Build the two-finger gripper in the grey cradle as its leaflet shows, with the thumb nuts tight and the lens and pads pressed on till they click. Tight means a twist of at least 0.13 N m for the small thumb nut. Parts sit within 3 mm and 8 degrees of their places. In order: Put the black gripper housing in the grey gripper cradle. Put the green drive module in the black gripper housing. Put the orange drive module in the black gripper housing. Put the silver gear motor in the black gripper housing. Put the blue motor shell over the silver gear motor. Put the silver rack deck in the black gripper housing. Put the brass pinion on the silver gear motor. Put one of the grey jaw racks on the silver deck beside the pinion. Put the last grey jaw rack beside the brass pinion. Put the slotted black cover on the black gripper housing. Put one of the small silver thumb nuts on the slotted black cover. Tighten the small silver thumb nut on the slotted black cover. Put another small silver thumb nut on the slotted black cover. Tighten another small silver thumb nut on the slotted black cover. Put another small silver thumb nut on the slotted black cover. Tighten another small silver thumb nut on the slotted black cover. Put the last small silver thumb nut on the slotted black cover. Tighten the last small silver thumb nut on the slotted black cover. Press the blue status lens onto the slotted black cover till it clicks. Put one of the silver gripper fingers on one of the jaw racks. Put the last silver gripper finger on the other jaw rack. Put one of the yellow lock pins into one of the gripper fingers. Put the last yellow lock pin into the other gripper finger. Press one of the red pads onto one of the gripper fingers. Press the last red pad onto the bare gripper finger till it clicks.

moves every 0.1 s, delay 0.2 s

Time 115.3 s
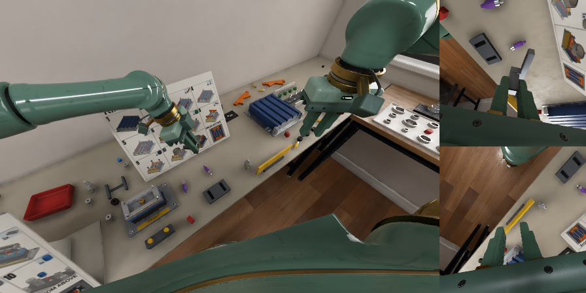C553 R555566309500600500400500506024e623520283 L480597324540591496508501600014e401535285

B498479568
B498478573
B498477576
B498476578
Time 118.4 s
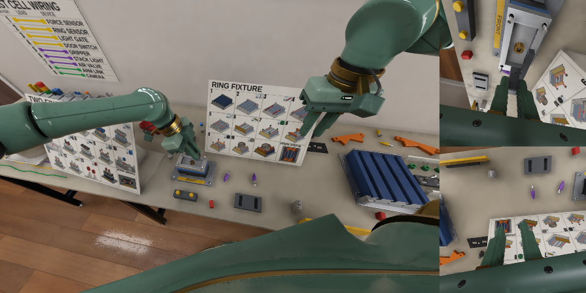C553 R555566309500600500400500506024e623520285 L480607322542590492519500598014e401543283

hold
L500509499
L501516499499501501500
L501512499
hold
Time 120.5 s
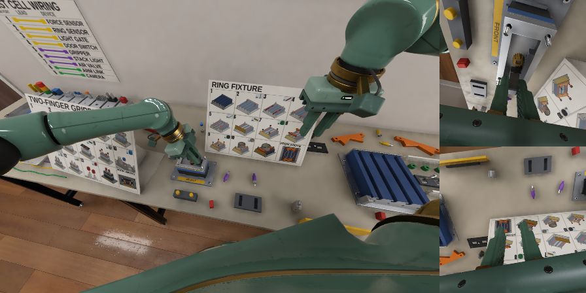C553 R555566309500600500400500506024e623520285 L480614322541591491520501598014e402547283

L500505500
L500499500
hold
hold
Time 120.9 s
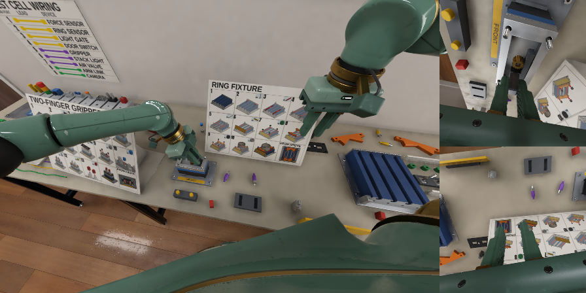C553 R555566309500600500400500506024e623520285 L480616322541591492520500598014e402548283

hold
hold
hold
R505501505500508500500 L500500500500499500515
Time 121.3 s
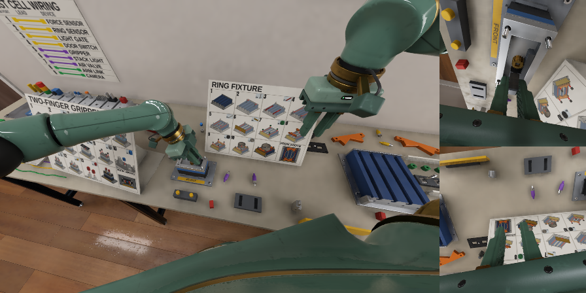C553 R555566309500600500400500506024e623520285 L480616322541591491520501598014e402548283

R510502511500516500500 L499498499500499500510
R512502513500519500500 L495490500
R512502512500519500500 L492481501
R511502512500519500500 L491474498500500501500
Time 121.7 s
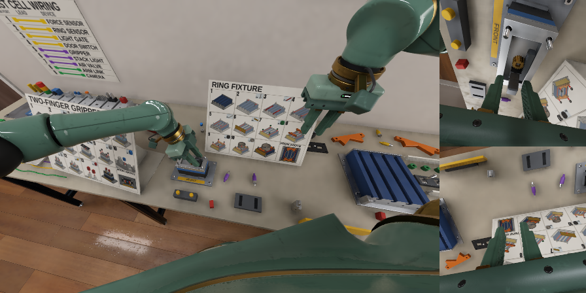C553 R557567312500600500402500518024e624521284 L480615322541591491519501598029e402548283

R511502512500519499500 L490471494500499503500
R512502513501519499500 L481471486500496505500
R512502513501518500500 L470472477500494506500
R511502512500518500500 L463474472499494507500
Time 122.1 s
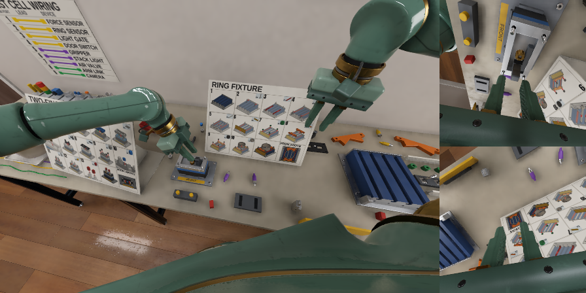C553 R562568317500600499411500546024e625524283 L476605321539592492518501598024e398541281

R510502511500519500500 L462477470499494508500e473471473
R511502513501519499500 L462479470499494508500
R512502513500519499500 L461478470499494508500
R512502512500518500500 L461478470499494508500
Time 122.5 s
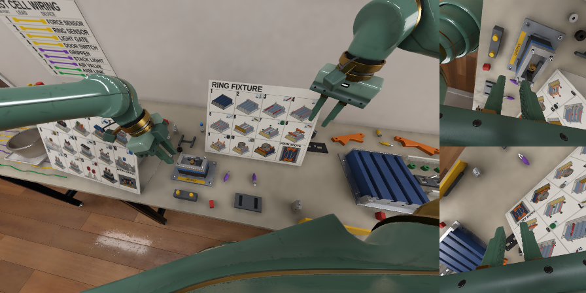C553 R567569323500600500428500569024e626526282 L462593310531595496508501600024e386529271

R511502512501518500500 L461478470499494508500
R511502512501519500500 L461478470499494508500
R512502513500519500500 L461478471499493508500
R512502513500519499500 L461478471499493508500
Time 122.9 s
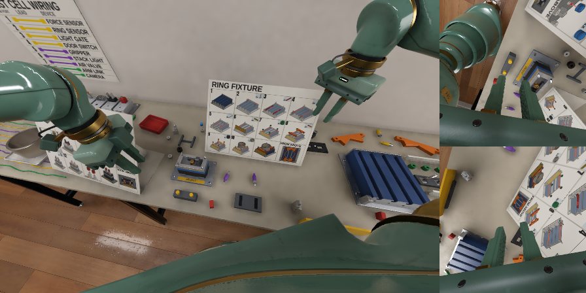C553 R572570329500600500450500587024e626527281 L444584297521598499498502600024e375520255

R511502513500518499500 L462478470499494508500
R511502512501518500500e499497500 L462479471498494508500
R512502512501519500500 L464480473498494508500
R512503511501519500500 L471483478499495507500
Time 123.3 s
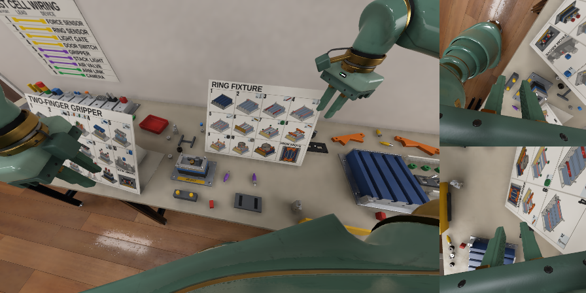C553 R577571335500600499477501597024e626527282 L428574285510599501487501599024e368517236

R512504511500518499500 L478488483499497505500
R513504511500518499500 L488493491499498503500
R514505510500519500500
R514507508500519500500
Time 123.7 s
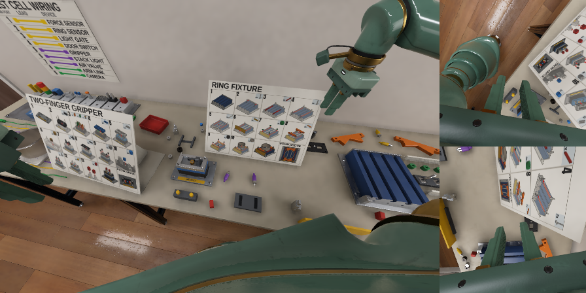C553 R583573340500600500506500600024e626527282 L415567275502600501480500598024e365519222

R514507507501519500500 L500500500
R514506507501519500500
R513506506500517500500
R508504504500510499500
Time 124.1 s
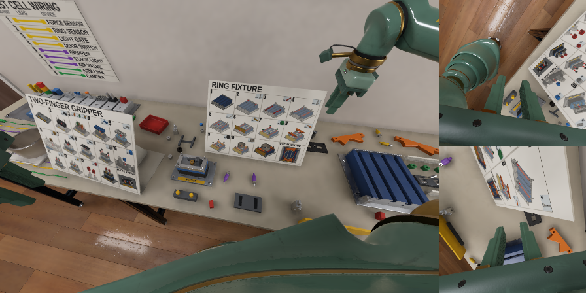C553 R589576344500600500535500594024e626529282 L414566274500600500479500598024e364519221

hold
hold
hold
hold
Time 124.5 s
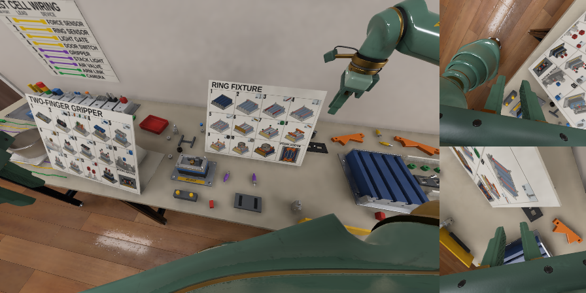C553 R592578346500600500550500587024e626529282 L414566274500600500479500598024e365519221

R506503503500508500504
R512506505500517500500
R514508506500519500500
R515509506501519500497
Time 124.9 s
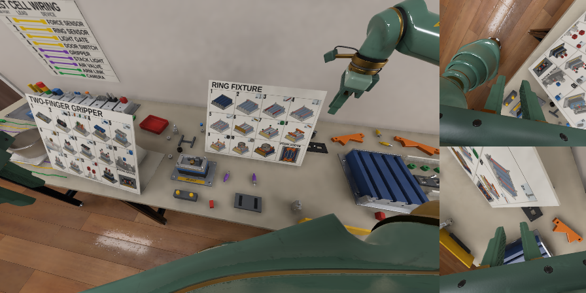C553 R593578346500600500554500584027e626530282 L414566275500600500479500598024e365519221

R514508506501519500500
R514508506500518500500
R514508506500518500500
R514508506500519500500
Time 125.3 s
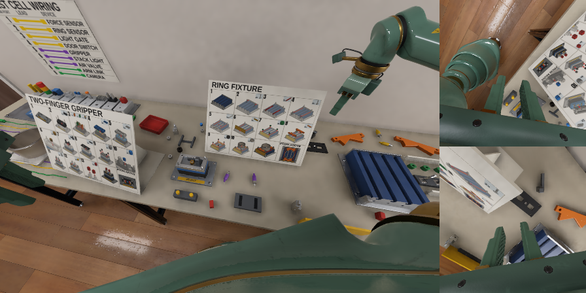C553 R600582349500600500576500565025e627531282 L414566275500600500479500598024e365519221

R514508506501519500500
R513508506501519499500
R513509507500519499500
R512509507500518500500
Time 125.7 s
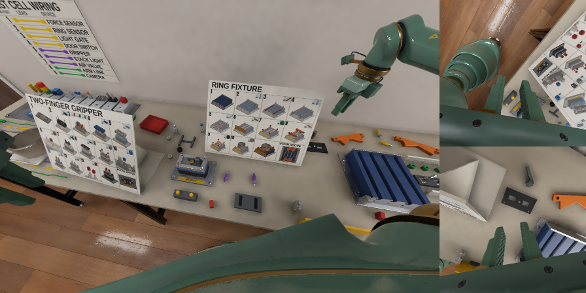C553 R606586352499600500591501541025e627532282 L414566274500600500479500598024e365519221

R511510508501518500500
R511511507500519500500
R510511507500519499500
R509511508501518499500
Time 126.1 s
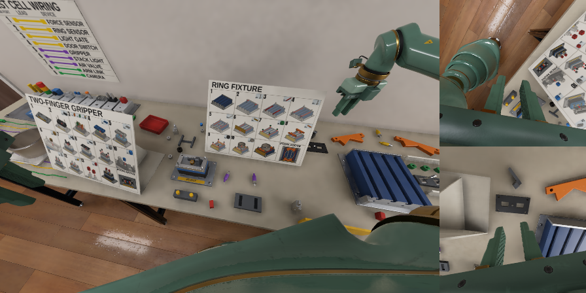C553 R611590355500600500599500513025e626533284 L414566274500600500479500598024e365519221

R507512509501518500500
R506512508500519500500e495499508
R505513508500519500500
R504513509501518500500
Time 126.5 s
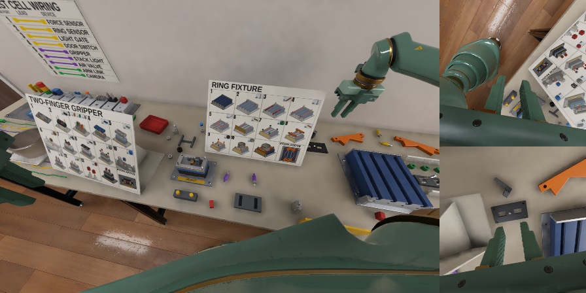C553 R615595359500600500599500485025e624534287 L414566275500600500479500598024e365519221

R503514508501518499500
R501514508501519499500
R500514509500519500500
R500514509500519500500
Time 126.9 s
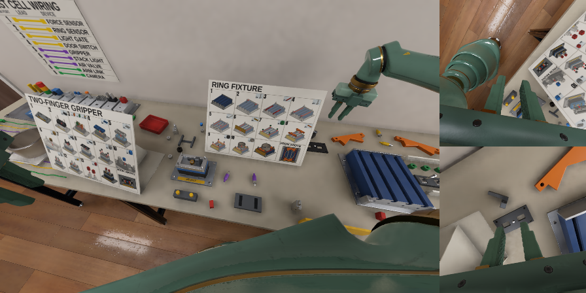C553 R617601363500600500590500457025e621535291 L414566274500600500479500598024e365519221

R501514509501518500500
R501514508501518500500
R500514508500519500500
R501513508500517499500
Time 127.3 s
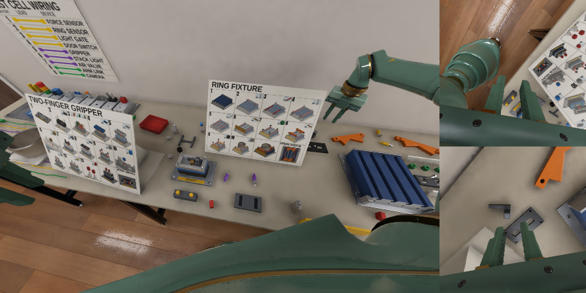C553 R617608367500600500574500433025e617537296 L414566274500600500479500598024e365519221

R500508505501510499500
R500502502501504500500
hold
hold
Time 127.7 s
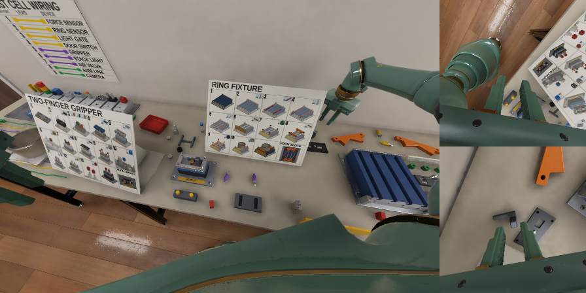C553 R617613370500600500556500417025e614540299 L414566274500600500479500598024e365519221

R496510497500498500500
R492520494500497500500
R491523494500497500500
R492520494
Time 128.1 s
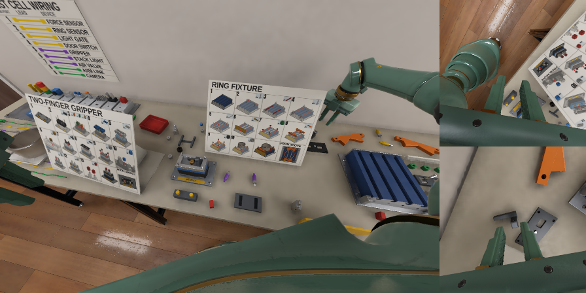C553 R616615370500600500556500417025e614541300 L414566274500600500479500598024e365519221

R495511496500499500500
R499503499
hold
hold
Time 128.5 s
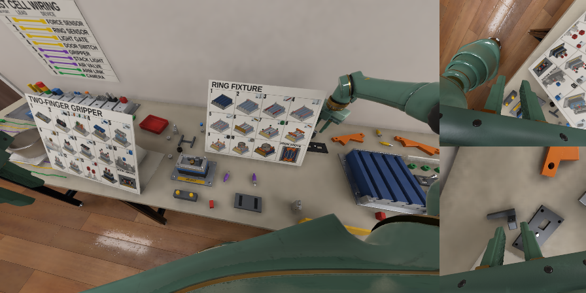C553 R613623367500600500559500419025e614544299 L414566274500600500479500598024e365519221

R500506500
R500513500
R500516500
R500515499501500500500
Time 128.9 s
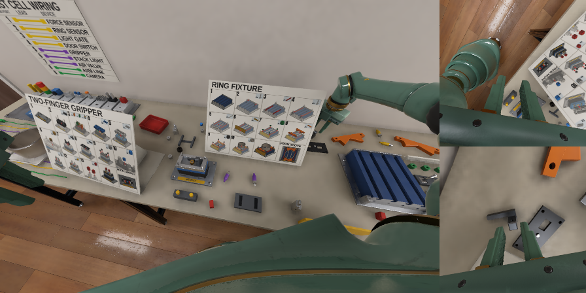C553 R613625368500600500559500419025e613545300 L414566274500600500479500598024e365519221

R500508500
R501502500
hold
R500499499500500500475
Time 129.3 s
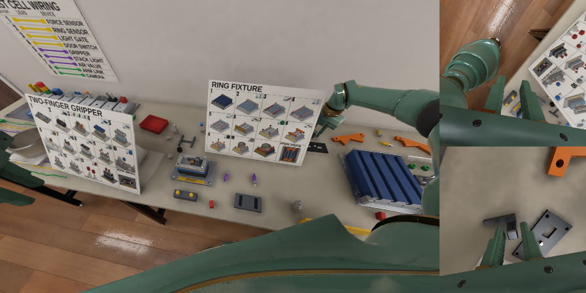C553 R613631368500600500559500419025e612548300 L414566274500600500479500598024e365519221

hold
hold
hold
hold
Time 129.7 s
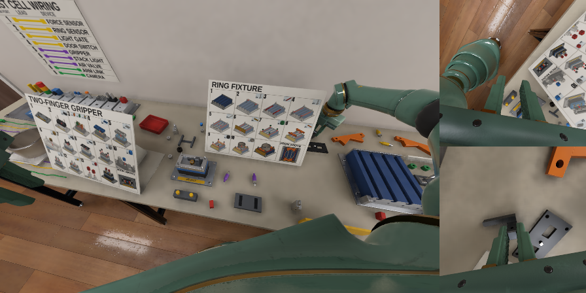C553 R613631367500600500559500419013e612548300 L414566274500600500479500598024e365519221

hold
R500486499500499500500
R501471497500497500500
R503464492500491500500
R505463488499484500500
R506463486499481500500
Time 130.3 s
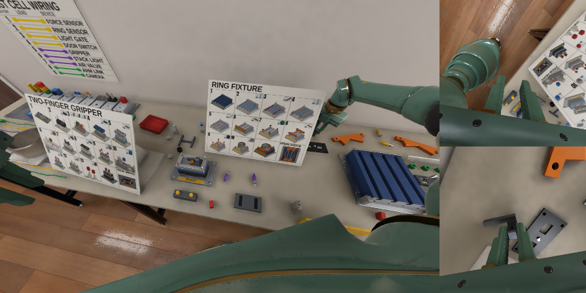C553 R613625367500600501561500420014e614544298 L414566274500600500479500598024e365519221

R505464486499481500500
R502466484499481501500
R498469483499481501500
R493474482500481500500
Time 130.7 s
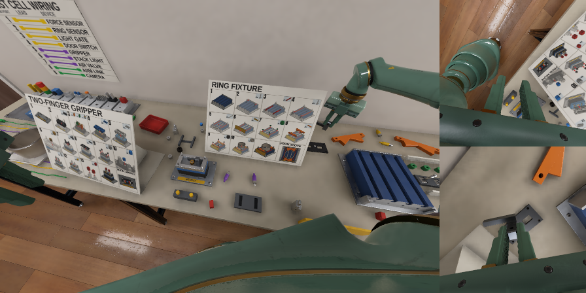C553 R616609362501600501579500439014e621538290 L414566274500600500479500598024e365519221

R488478482500481500500
R484481482499481500500
R481484481499481500500
R478486482499481501500
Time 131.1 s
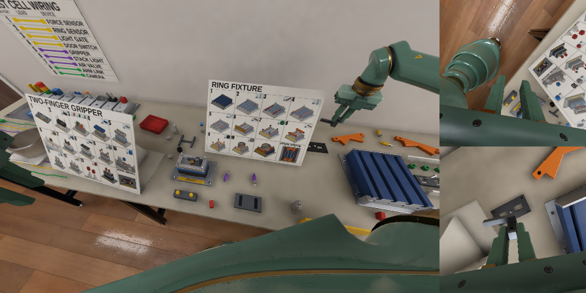C553 R613597354500600501593500464014e627535282 L414566274500600500479500598024e365519221

R476488483499481501500
R474490485499481500500
R473493487500481500500
R470496490500481501500
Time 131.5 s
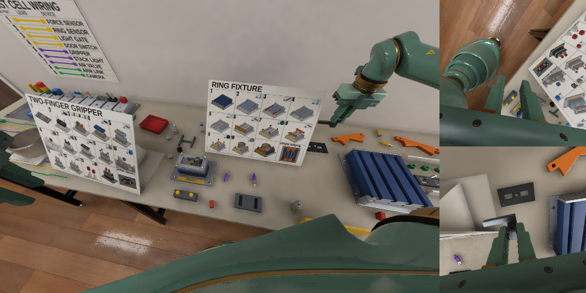C553 R604591347500600501600500492014e629535278 L414566274500600500479500598024e365519221

R469498491499481501500
R469498492499481500500e495494510
R468499493500481500500e495493511
R468499493500481501500e494495511
